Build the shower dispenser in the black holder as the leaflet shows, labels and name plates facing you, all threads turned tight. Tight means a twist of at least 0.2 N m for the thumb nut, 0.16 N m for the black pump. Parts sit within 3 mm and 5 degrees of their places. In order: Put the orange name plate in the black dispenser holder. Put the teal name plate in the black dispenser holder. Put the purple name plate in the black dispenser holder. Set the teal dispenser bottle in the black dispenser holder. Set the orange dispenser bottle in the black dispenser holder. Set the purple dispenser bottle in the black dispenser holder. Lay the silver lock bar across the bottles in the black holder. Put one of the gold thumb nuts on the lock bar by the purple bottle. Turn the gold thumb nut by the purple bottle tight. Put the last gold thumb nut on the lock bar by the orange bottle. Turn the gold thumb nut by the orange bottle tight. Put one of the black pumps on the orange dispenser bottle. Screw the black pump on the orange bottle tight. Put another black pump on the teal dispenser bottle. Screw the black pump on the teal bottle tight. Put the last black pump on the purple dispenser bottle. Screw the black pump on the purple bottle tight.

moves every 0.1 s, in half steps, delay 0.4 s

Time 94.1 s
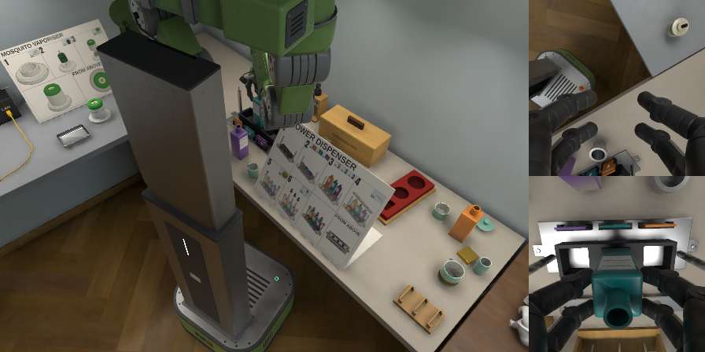C548 R494716538499600501434499575041t518472646i518529646m482529646r482472646e508671464 L388695537500600500487500599040t518528647i518472647m482472647r482527647e432658479

R501528498
R501528498
R501526498
R500520496
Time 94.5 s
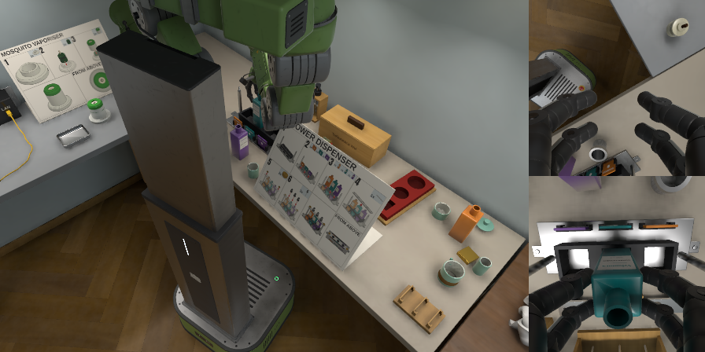C548 R494718538499600500434499575041t518472646i518529646m482529646r482472646e508672463 L388695537500600500487500599040t518528647i518472647m482472647r482527647e432658479

R499510497
hold
hold
hold
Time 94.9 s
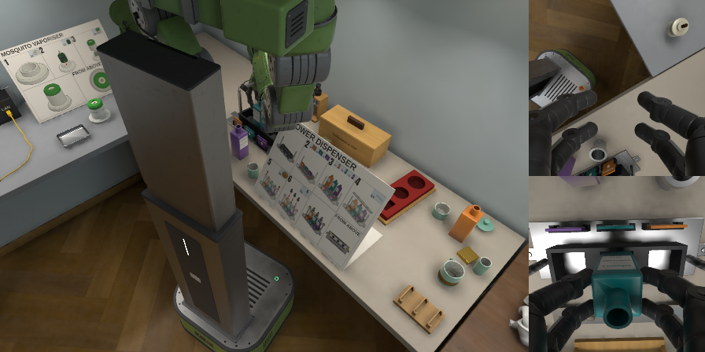C548 R494725538499600500434499575041t518472646i518529646m482529646r482472646e508673462 L388695537500600500487500599040t518528647i518472647m482472647r482527647e432658479

R501498496t500516496i500474492m500475492r500524493
Rt500501500i500499500m500499500r500501500
Rt500499500i500501500m500501500r500499500
Rt500499500i500501500m500501500r500499500
Rt500499500i500501500m500501500r500499500
Rt500498500i500502500m500502500r500498500
Rt500495500i500505500m500504500r500494500
Rt500495500m500504500r500495500
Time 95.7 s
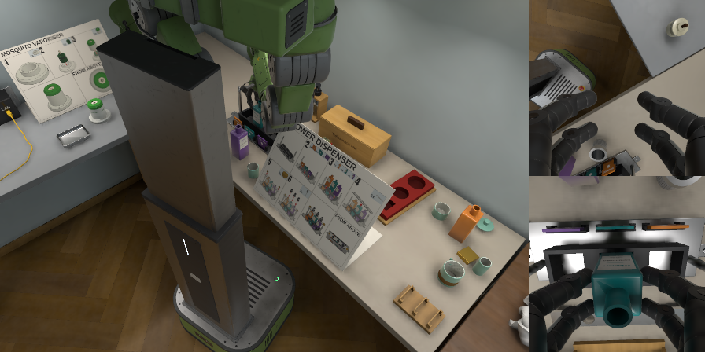C548 R494726538499600501434499575045t518470646i518531647m482531646r482470646e508673462 L388695537500600500487500599040t518528647i518472647m482472647r482527647e432658479

Ri500503500
Ri500501500m500501500
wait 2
R501476498t500495500i500505500m500505500r500495500
R501452498
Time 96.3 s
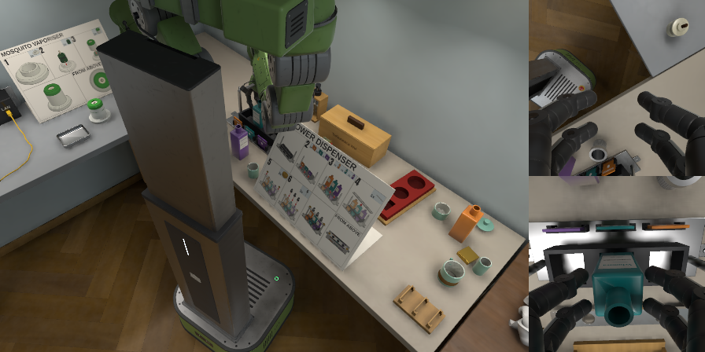C548 R494726538499600501434499575056t518464646i518536647m482536646r482464646e508673462 L388695537500600500487500599040t518528647i518472647m482472647r482527647e432658479

R501436498
R505434493500498500500
R529442475500492500500
R557458455498486499500r500499500
R581478443498482499500
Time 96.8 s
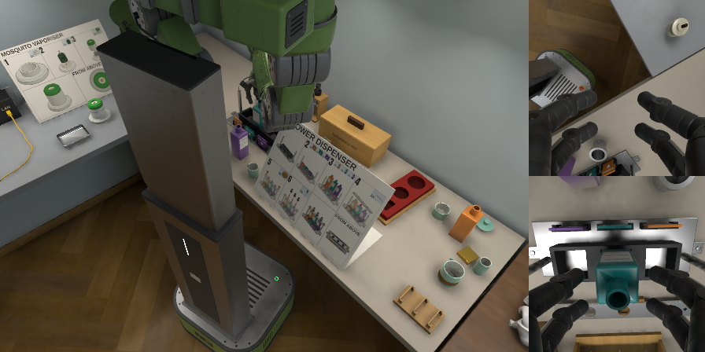C548 R494719538499600501434499575064t518460646i518540647m482539646r482461646e508672463 L388695537500600500487500599040t518528647i518472647m482472647r482527647e432658479

R594492439498482499500
R599500441499482497500
R600500444499482497500
R603500449499482497500
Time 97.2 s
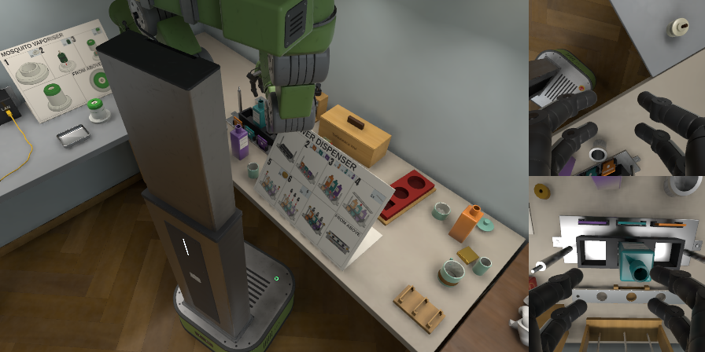C548 R502708532499600501429498570065t518459646i518541647m482540646r482460646e510671460 L388695537500600500487500599040t518528647i518472647m482472647r482527647e432658479

R604502452498482499500
R606502450498482499500
R605500450499484497500
R603500447499484497500
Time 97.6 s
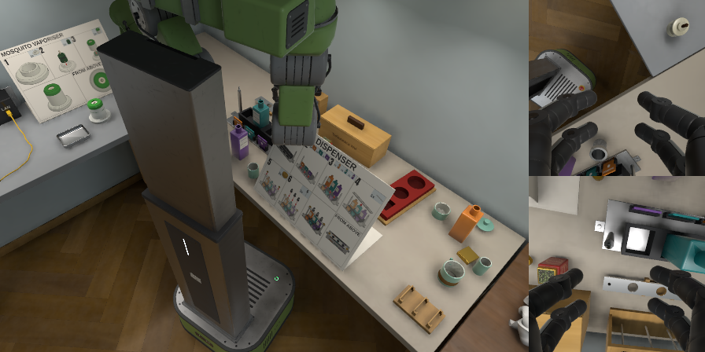C548 R523708520499600502420498560065t518459646i518541647m482540646r482459646e517672449 L389695537500600500487500599040t518528647i518472647m482472647r482527647e432658479

R603500443499482497500
R602500440499482497500
R598500439499482497500
R595500435499482497500
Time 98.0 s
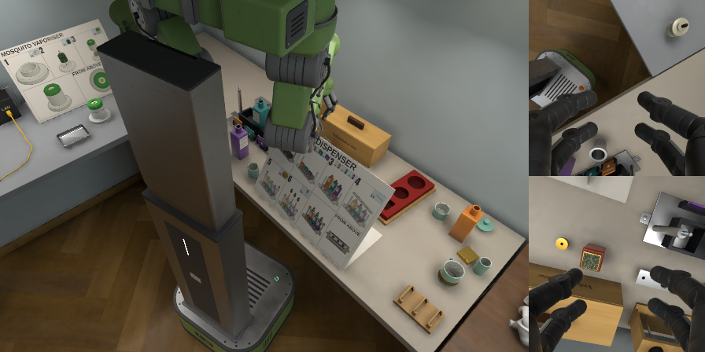C548 R545708510499600501413498550065t518459646i518541647m482540646r482459646e522672442 L388695537500600500487500599040t518528647i518472647m482472647r482527647e432658479

R593500430499482497500
R587500424499482497500
R582500418499482497500
R578500412499482497500
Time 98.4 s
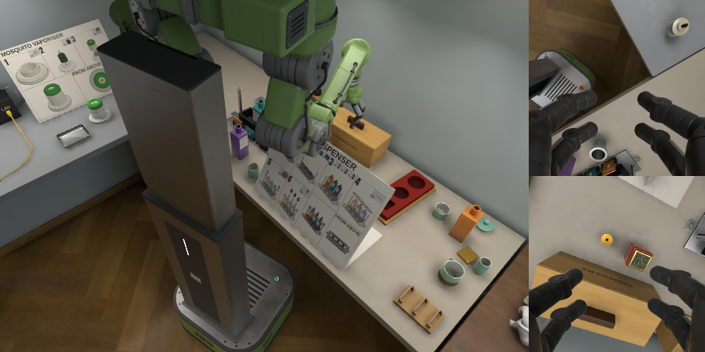C548 R566708498499600501407498538065t518459646i518541647m482540646r482459646e526670437 L389695537500600500487500599040t518528647i518472647m482472647r482527647e432658479

R571500407499482497500
R568500406499484497500
R566502405498484499500
R566500403499482497500
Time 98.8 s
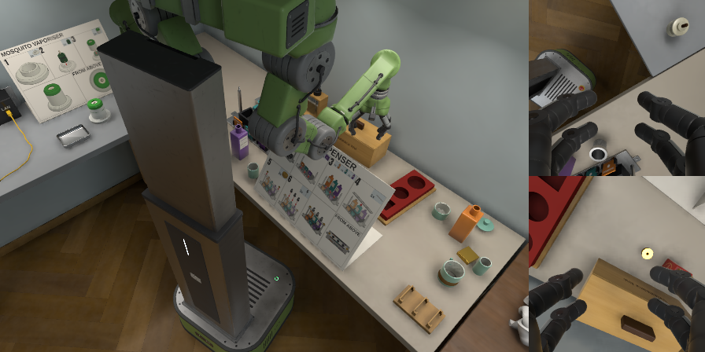C548 R584707482499600501403499525065t518459646i518541647m482540646r482459646e529668434 L389695537500600500487500599040t518528647i518472647m482472647r482527647e432658479

R565500403499482497500
R564500404499482497500
R566500405496482499500
R568498406496482499500
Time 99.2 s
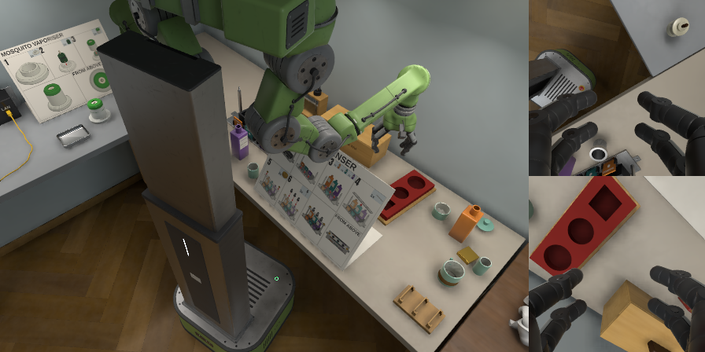C548 R599708463499600501401499513065t518459646i518541647m482540646r482459646e532666430 L389695537500600500487500599040t518528647i518472647m482472647r482527647e432658479

R569498407499484497500
R573500410499484497500
R576500413499482497500
R578498418499482497500
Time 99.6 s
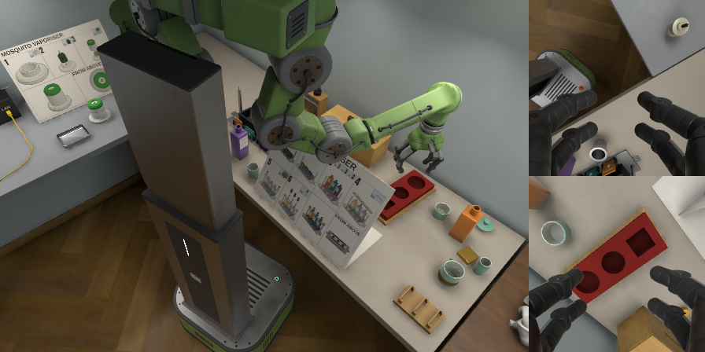C548 R613708443499600501400499499065t518459646i518541647m482540646r482459646e539664427 L389695537500600500487500599040t518528647i518472647m482472647r482527647e432658479

R583498422499482497500
R587498424499482497500
R588498426499482497500
R583500433499484497500
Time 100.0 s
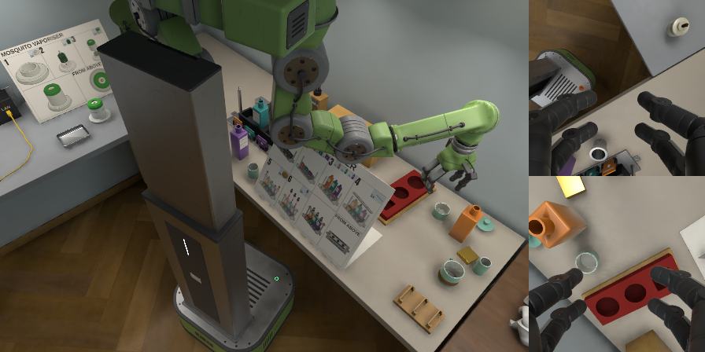C548 R629708424499600501401499487065t518459646i518541647m482540646r482459646e552660423 L389695537500600500487500599040t518528647i518472647m482472647r482527647e432658479

R573504442500486496500
R546518464500492496500
R516526485
R501520496
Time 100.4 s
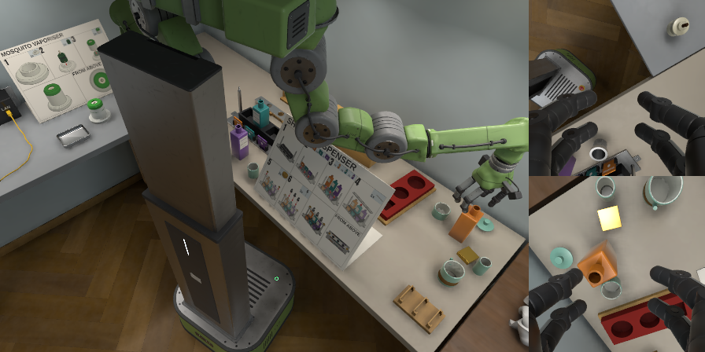C548 R647708409498600501404499474065t518459646i518541647m482541646r482459646e569652416 L389695537500600500487500599040t518528647i518472647m482472647r482527647e432658479

hold
R497498501499498497500
hold
hold
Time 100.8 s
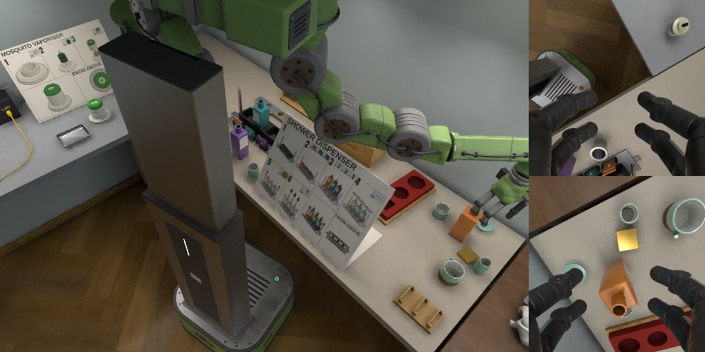C548 R656712403499600501405499469065t518459646i518541647m482541646r482459646e580646412 L389695537500600500487500599040t518528647i518472647m482472647r482527647e432658479

hold
hold
hold
R494496500
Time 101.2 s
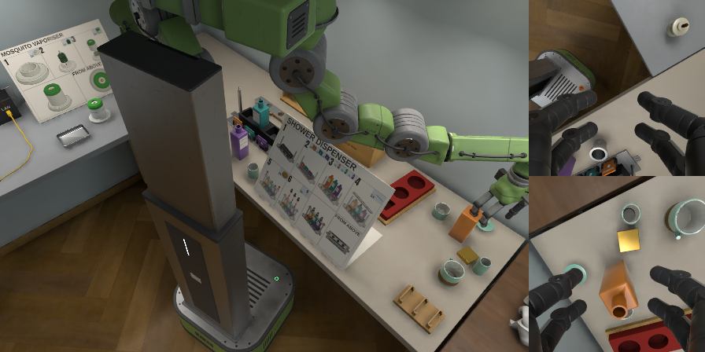C548 R656713403500600500405500468065t518459646i518541647m482541646r482459646e579647412 L389695537500600500487500599040t518528647i518472647m482472647r482527647e432658479

hold
hold
hold
R492502514500486500500
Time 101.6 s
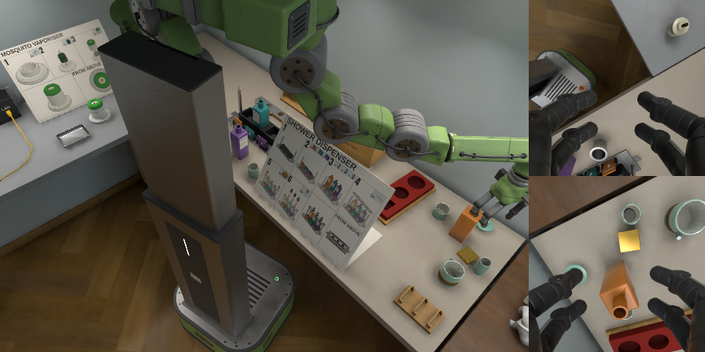C548 R656713403500600500405500468065t518459646i518541647m482541646r482459646e579647412 L389695537500600500487500599040t518528647i518472647m482472647r482527647e432658479

R487504529500468500500
R482506536500458500500
R481506538500458500500
R485514535500462500500
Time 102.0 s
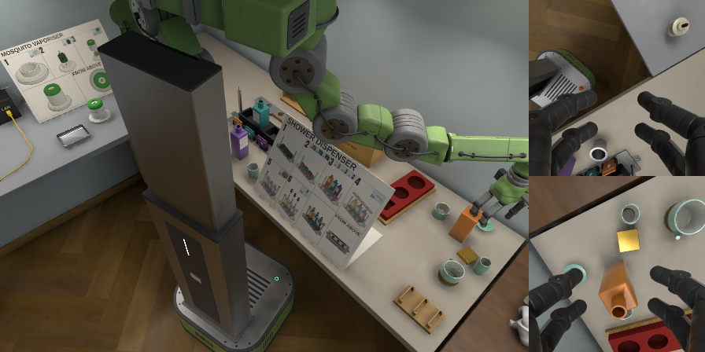C548 R656713403500600500405500467065t518459646i518541647m482541646r482459646e579647413 L389695537500600500487500599040t518528647i518472647m482472647r482527647e432658479

R488526525500470500500
R492540514502484501500
R495550502
R499546497
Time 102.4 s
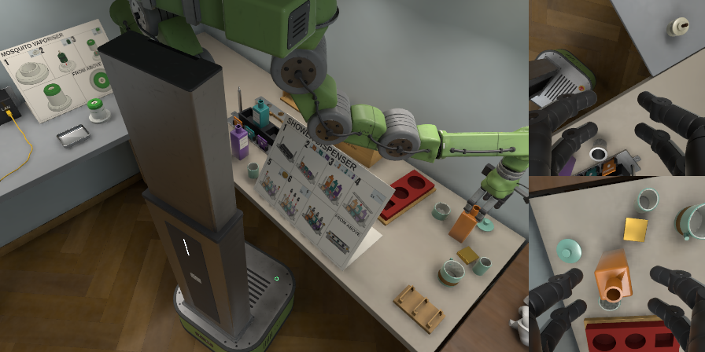C548 R653715411500600500419500441065t518459646i518541647m482541646r482459646e576650416 L389695537500600500487500599040t518528647i518472647m482472647r482527647e432658479

R499536497
R496518499
hold
hold
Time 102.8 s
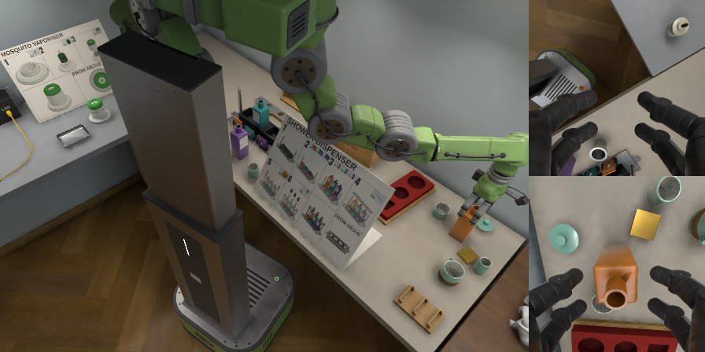C548 R652724413499600500426500433065t518459646i518541647m482541646r482459646e575652417 L389695537500600500487500599040t518528647i518472647m482472647r482527647e432658479

hold
hold
Rt500505500i500495500m500495500r500505500
hold
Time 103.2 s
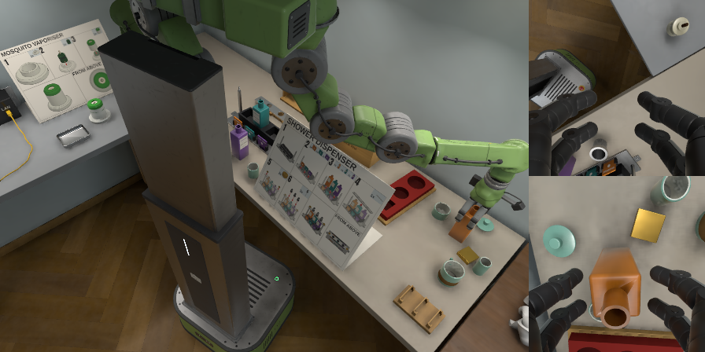C548 R652728413500600500426500433065t518459646i518541647m482541646r482459646e576653417 L389695537500600500487500599040t518528647i518472647m482472647r482527647e432658479

Rt500505500i500495500m500495500r500505500
Rt500505500i500495500m500495500r500505500
Rt500505500i500495500m500495500r500505500
Rt500505500i500495500m500495500r500505500
Rt500505500i500495500m500495500r500505500
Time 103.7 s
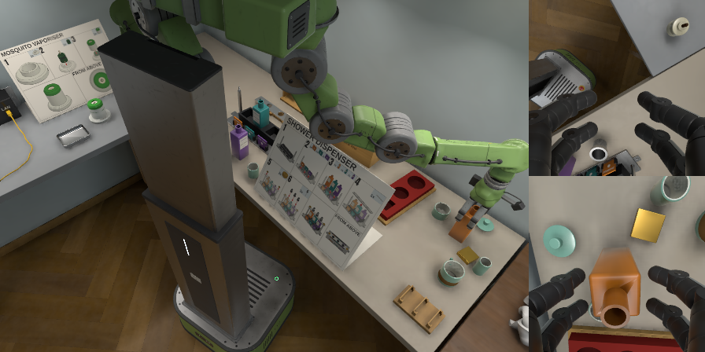C548 R652728413500600500426500433059t518463646i518538647m482538646r482462646e576653417 L389695537500600500487500599040t518528647i518472647m482472647r482527647e432658479

Rt500501500i500495500m500495500r500505500
Rt500499500i500495500m500499500r500505500
Rt500507498i500490498m500490498r500509498
Rt500521494i500474491m500473491r500527491
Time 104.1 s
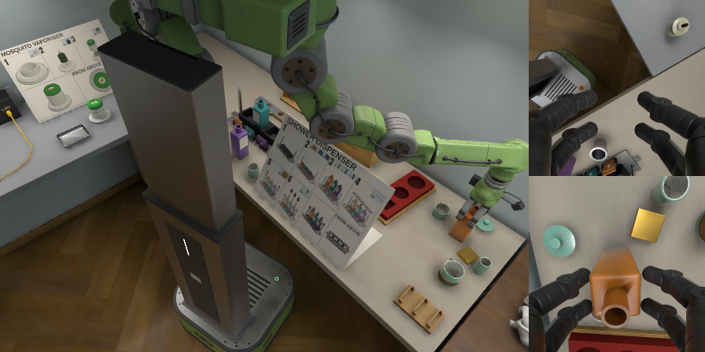C548 R652728413500600500426500433049t518468647i518533647m482532647r482467646e576653417 L389695537500600500487500599040t518528647i518472647m482472647r482527647e432658479

Rt500532488i500459481m500458481r500542481
Rt500534486i500456478m500455478r500545478
Ri500456478
Rt500532486
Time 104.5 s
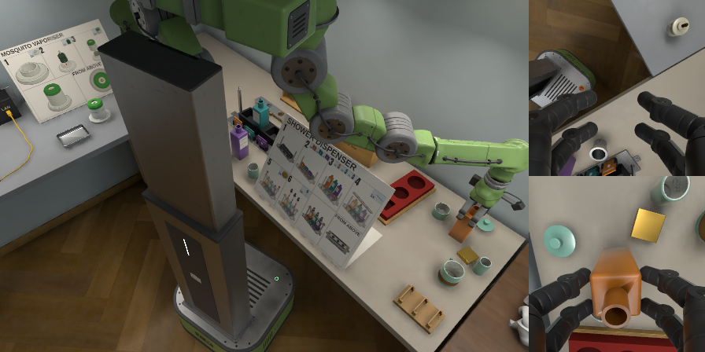C548 R652728413500600500426500433045t518469646i518530647m482530647r482469647e576653417 L389695537500600500487500599040t518528647i518472647m482472647r482527647e432658479

Rm500455478
hold
R498484499500498500500
R498460499500496500500
R498432499500488500500
R496406500498476499500
R496390500500468500500
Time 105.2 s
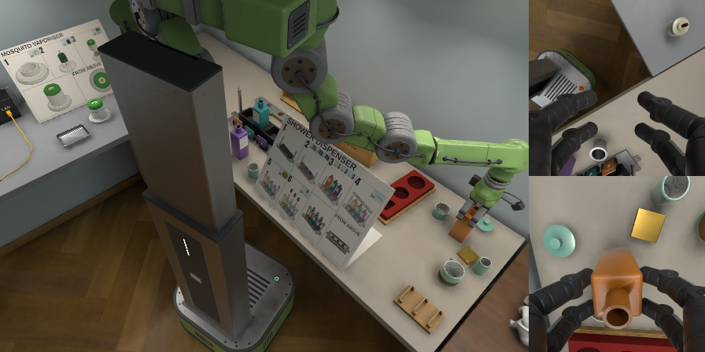C548 R652728413500600500426500433041t518472646i518529646m482529646r482472646e576653417 L389695537500600500487500599040t518528647i518472647m482472647r482527647e432658479

R495384502500464500500
R491384507500462500500
R485388516499460502500
R470408534499458502500
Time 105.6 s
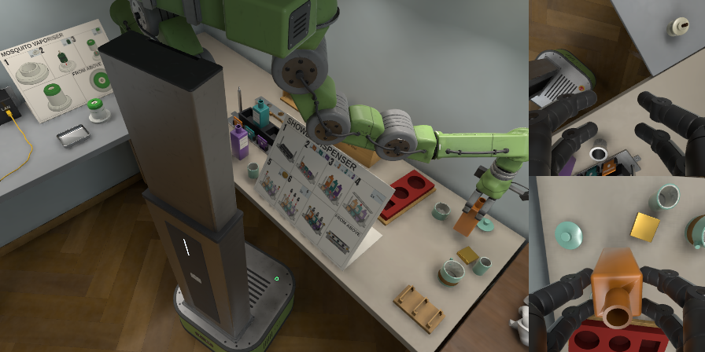C548 R652715413500600500432500426041t518472646i518529646m482529646r482472646e574651418 L389695537500600500487500599040t518528647i518472647m482472647r482527647e432658479

R450442558501458503500
R432472577501460503500
R423488584499462502500
R421494586499464502500
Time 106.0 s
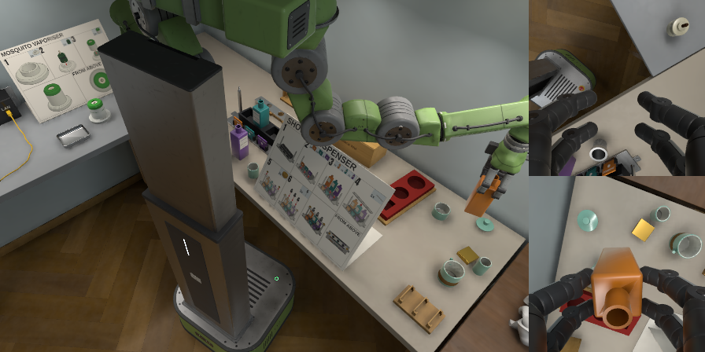C548 R650692415501600500455500411041t518472646i518529646m482529646r482472646e574641418 L389695537500600500487500599040t518528647i518472647m482472647r482527647e432658479

R420498583501464503500
R418498580501464503500
R418500580501464503500
R418500580499464502500e446518518 Le500498500
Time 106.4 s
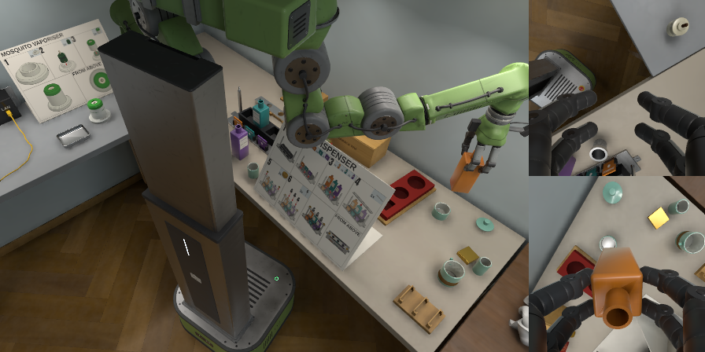C548 R638684430501600500483500402041t518472646i518529646m482529646r482472646e563640424 L389695537500600500487500599040t518528647i518472647m482472647r482527647e432658479

R418500580499464502500
R418498580501466503500
R418498580501466503500
R417500578501464503500
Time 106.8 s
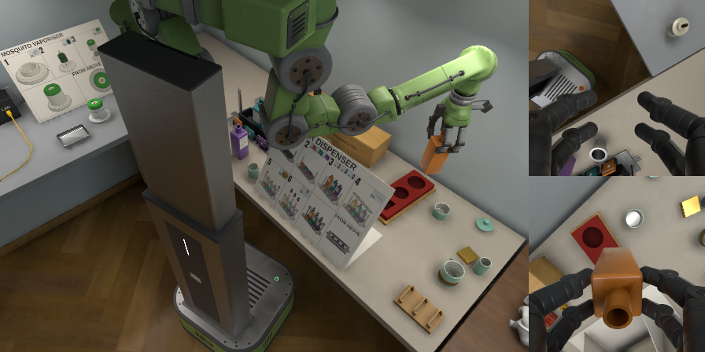C548 R621684447501600500509500400041t518472646i518529646m482529646r482472646e549642429 L389695537500600500487500599040t518528647i518472647m482472647r482527647e432658479

R419498578501464503500
R418498580501464503500
R418500580502464501500
R417500578502464501500
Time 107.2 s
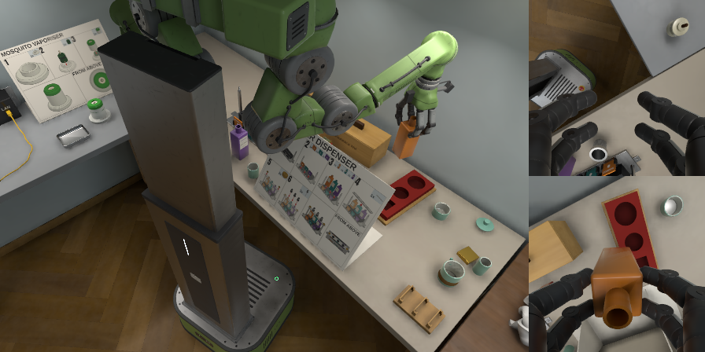C548 R604684464501600500534499406041t518472646i518529646m482529646r482472646e538645432 L389695537500600500487500599040t518528647i518472647m482472647r482527647e432658479

R414498575499464502500
R413498572499464502500
R410500569502464501500
R409498566502464501500
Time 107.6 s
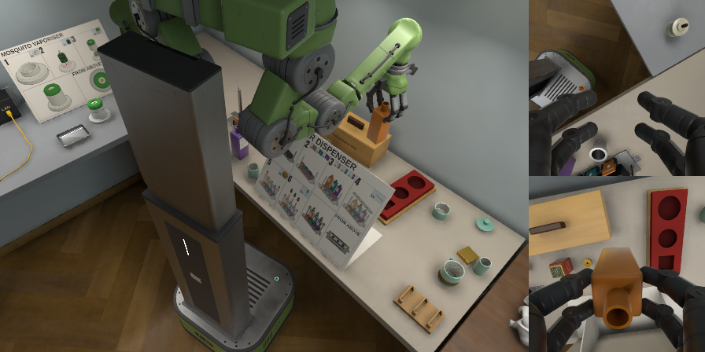C548 R587684481501600500557499418041t518472646i518529646m482529646r482472646e531647435 L389695537500600500487500599040t518528647i518472647m482472647r482527647e432658479

R406498563501464503500
R405498558501466503500
R403498558502466501500
R405498560502464501500
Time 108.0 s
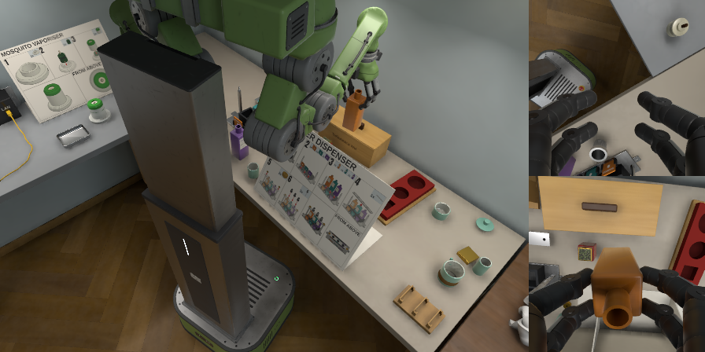C548 R569684497501600499577499436041t518472646i518529646m482529646r482472646e527647438 L389695537500600500487500599040t518528647i518472647m482472647r482527647e432658479

R405498558501464503500
R405498558501466503500
R405498558502466501500
R405498560502464501500
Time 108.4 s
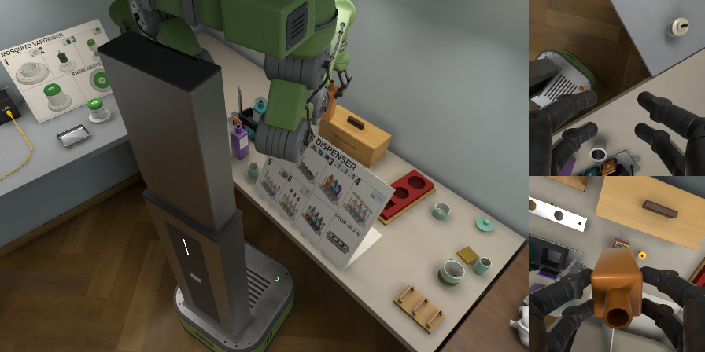C548 R549684511501600499591499458041t518472646i518529646m482529646r482472646e523647443 L389695537500600500487500599040t518528647i518472647m482472647r482527647e432658479

R405498558501464503500e473484550
R405498558501466503500e471476549
R405496558504466501500e467468547 Le500500500
R404498556504464501500e465468549 Le500504500
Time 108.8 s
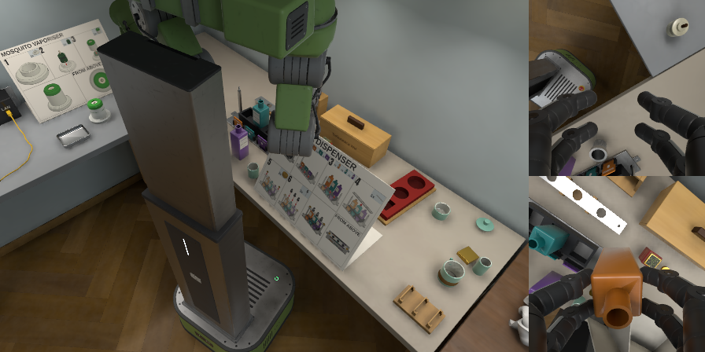C548 R529684524501600499598499482041t518472646i518529646m482529646r482472646e519646452 L389695537500600500487500599040t518528647i518472647m482472647r482527647e432658479

R403498553504464501500
R406504552504464501500
R409514549502462501500
R426542536501460503500
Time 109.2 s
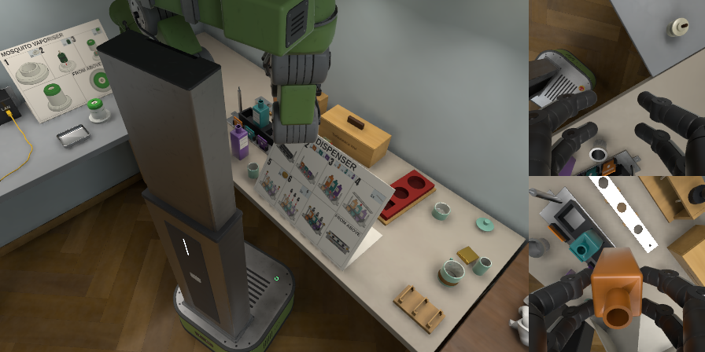C548 R508684537501600499600499508041t518472646i518529646m482529646r482472646e513640463 L388695537500600500487500599040t518528647i518472647m482472647r482527647e432658479

R454576521503458503500
R479598509503460503500
R493600502504464501500
R501584498504474501500
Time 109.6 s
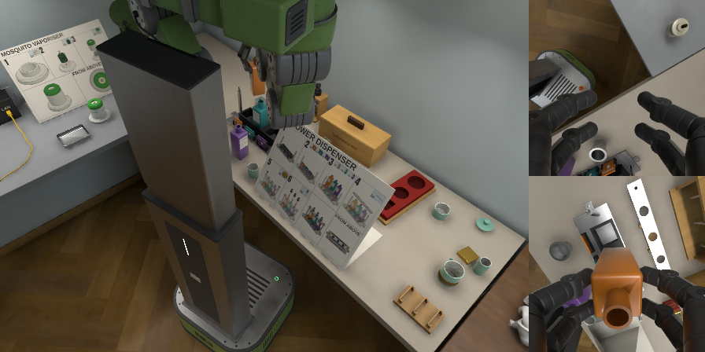C548 R488686548501600499594499535041t518472646i518529646m482529646r482472646e504636475 L388695537500600500487500599040t518528647i518472647m482472647r482527647e432658479

R501560496504486501500
R501534498502494501500
hold
hold
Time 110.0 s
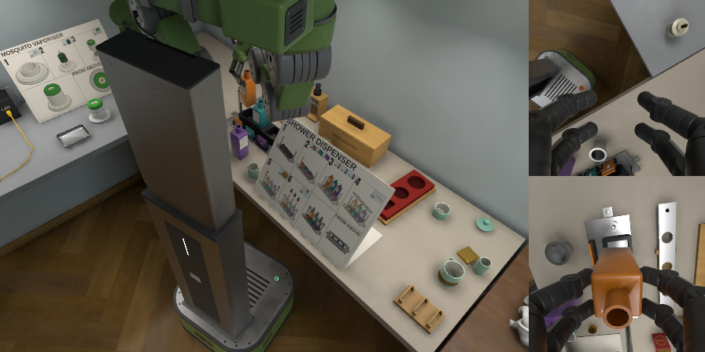C548 R481705552501600499580500560041t518472646i518529646m482529646r482472646e500642478 L388695537500600500487500599040t518528647i518472647m482472647r482527647e432658479

hold
hold
hold
hold
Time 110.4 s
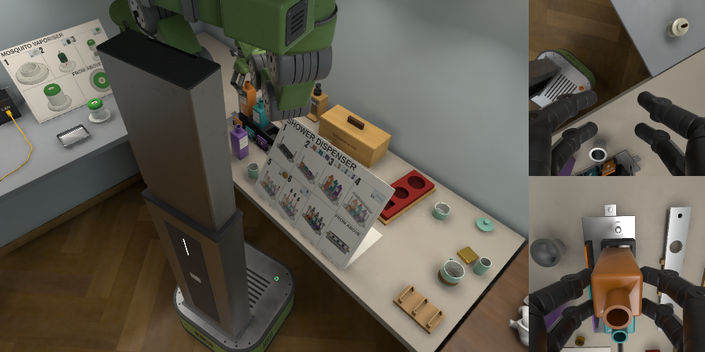C548 R481714552501600499575500566041t518472646i518529646m482529646r482472646e500646478 L388695537500600500487500599040t518528647i518472647m482472647r482527647e432658479

R503498497t500531487i500455477m500455477
R504498495
hold
R501498496
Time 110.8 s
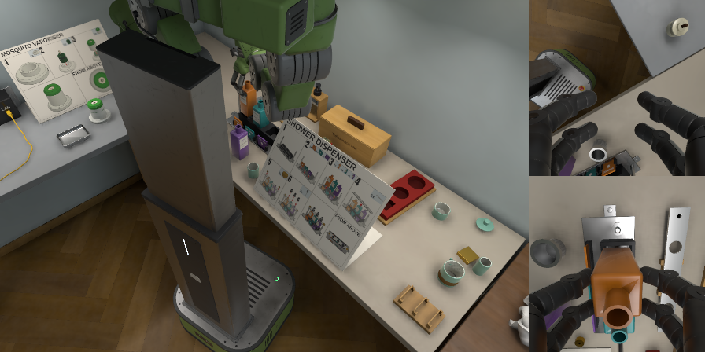C548 R481714552501600500575500566041t518472646i518529646m482529646r482472646e501646477 L388695537500600500487500599040t518528647i518472647m482472647r482527647e432658479

hold
Re500512500
R501502498
R501506498
R502502501
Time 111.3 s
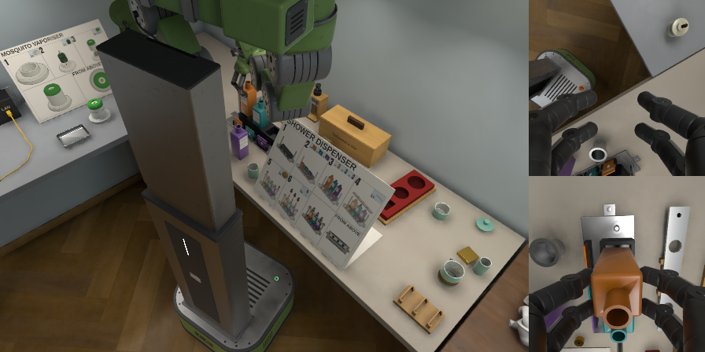C548 R482714552501600500575500566041t518472646i518529646m482529646r482472646e501646477 L388695537500600500487500599040t518528647i518472647m482472647r482527647e432658479

R501500498
hold
hold
R501502496
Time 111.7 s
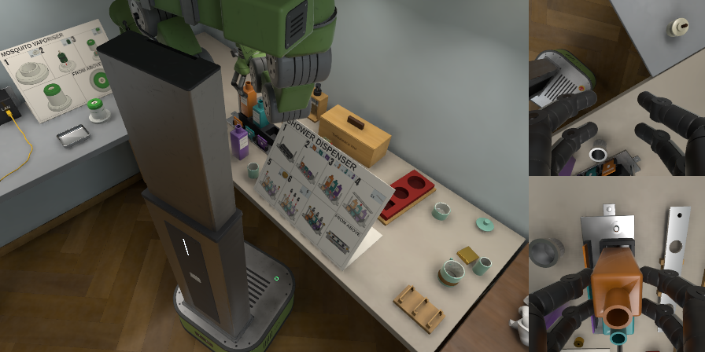C548 R482715552501600500576500566041t518472646i518529646m482529646r482472646e501648477 L388695537500600500487500599040t518528647i518472647m482472647r482527647e432658479

R501508496
hold
hold
hold
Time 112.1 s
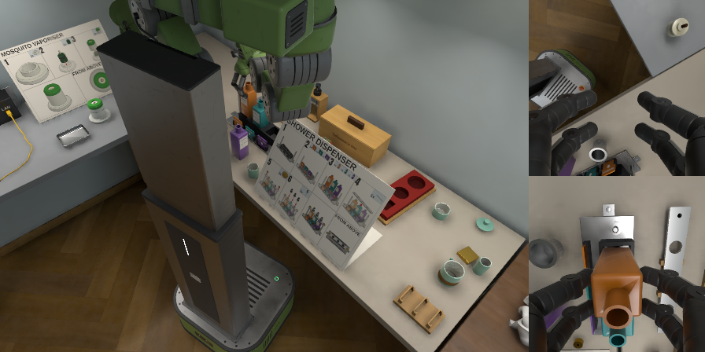C548 R482715552501600500575500566041t518472646i518529646m482529646r482472646e501648477 L388695537500600500487500599040t518528647i518472647m482472647r482527647e432658479

R499510497
R499522497
R501528496
R501528496
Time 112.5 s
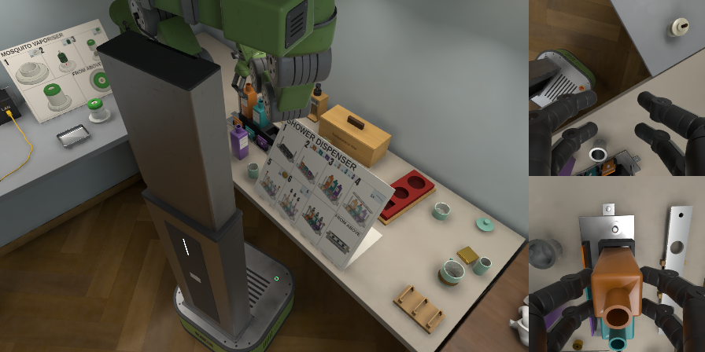C548 R482717552501600500575500566041t518472646i518529646m482529646r482472646e501648477 L388695537500600500487500599040t518528647i518472647m482472647r482527647e432658479

R501526496
R501520498
R501510498
hold
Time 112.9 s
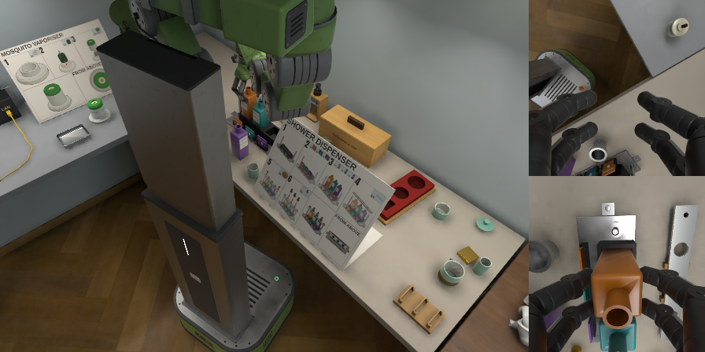C548 R482722552501600499575500566041t518472646i518529646m482529646r482472646e501650478 L388695537500600500487500599040t518528647i518472647m482472647r482527647e432658479

hold
R501498496t500524491i500464485m500464485r500534485
Rt500508498i500487497m500487497r500513497
Rt500499500i500500501m500500501r500500501
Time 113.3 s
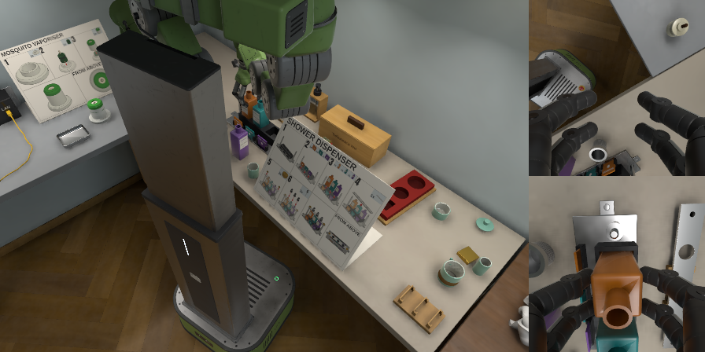C548 R482726552501600499576500566041t518472646i518529646m482529646r482472646e501651478 L388695537500600500487500599040t518528647i518472647m482472647r482527647e432658479

Rt500499500i500501500m500501500r500499500
Rt500499500i500502500m500501500r500499500
Rt500499499i500502499m500502499r500499499
Rt500496500i500505500m500504500r500495500
Rt500494501m500505500r500494500
Rt500496501m500503500r500496500
hold
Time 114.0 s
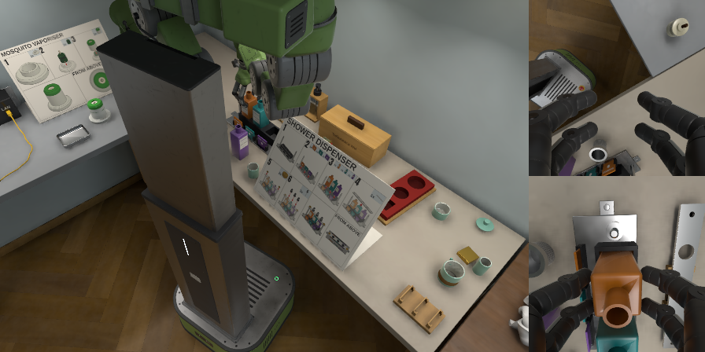C548 R482726552501600500575500566047t518469646i518532647m482532647r482469647e501651478 L388695537500600500487500599040t518528647i518472647m482472647r482527647e432658479

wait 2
R499478497t500495500i500505500m500505500r500495500
R499456497
R501442496
R500440494500504500500
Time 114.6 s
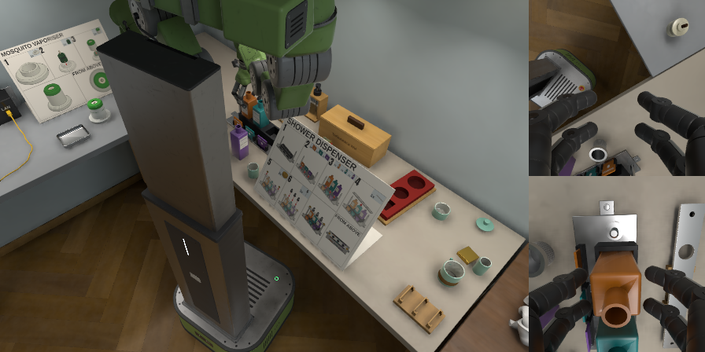C548 R482726552501600500575500566056t518464647i518536647m482536646r482464646e501651478 L388695537500600500487500599040t518528647i518472647m482472647r482527647e432658479

R499438485500524500500
R496440471500548500500m500501500
R491452450500564500500
R488466429498572499500
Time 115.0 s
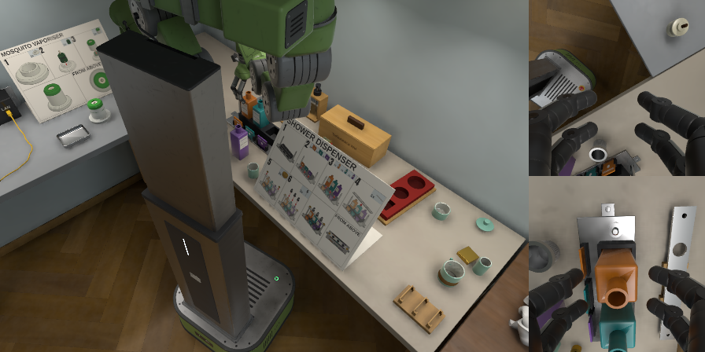C548 R482718552500600500575500566065t518459647i518540647m482540646r482460646e501649477 L388695537500600500487500599040t518528647i518472647m482472647r482527647e432658479

R486480411498576499500
R485488403498576499500
R483496397498576499500
R481502397497574501500
